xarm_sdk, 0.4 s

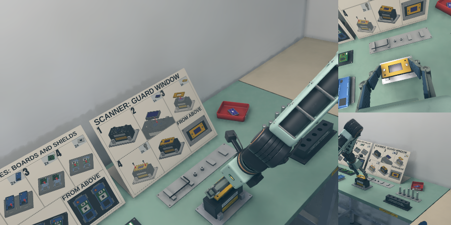R 473 77 103, 54 3 -84, 7 -100 1, 91. Camera 27 461 793, 71 -41 -57, -59 -79 -16
arm.set_servo_cartesian([473.1, 76.7, 103.4, 179.4, -33.0, 4.1])
arm.set_gripper_position(559)

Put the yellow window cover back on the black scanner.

arm.set_servo_cartesian([473.8, 76.0, 95.5, 179.4, -33.0, 4.1])
arm.set_gripper_position(502)
